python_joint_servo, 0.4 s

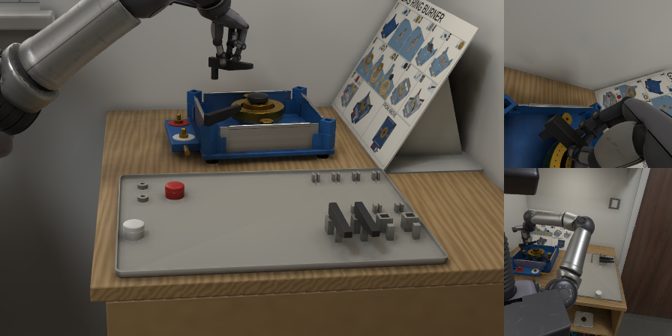R joints 141 36 51 97 -75 -53 41, 553 -84 159, 0 -1 -100, 97 22 0, 7, tips 13 28 105, 20 47 106, 6 48 105, -9 37 46. Torso joints 668. Base. Camera -393 -1390 549, 57 74 -36, 79 -61 2
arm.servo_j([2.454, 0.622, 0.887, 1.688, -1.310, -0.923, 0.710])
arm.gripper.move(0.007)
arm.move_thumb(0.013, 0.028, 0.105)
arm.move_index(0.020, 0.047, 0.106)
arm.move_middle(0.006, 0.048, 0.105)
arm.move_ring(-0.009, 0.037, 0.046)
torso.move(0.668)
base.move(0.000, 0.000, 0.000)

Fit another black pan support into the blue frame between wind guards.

arm.servo_j([2.382, 0.475, 0.913, 1.685, -1.328, -0.827, 0.784])
arm.gripper.move(0.000)
arm.move_thumb(0.016, 0.045, 0.099)
arm.move_index(0.017, 0.035, 0.101)
arm.move_middle(0.005, 0.042, 0.102)
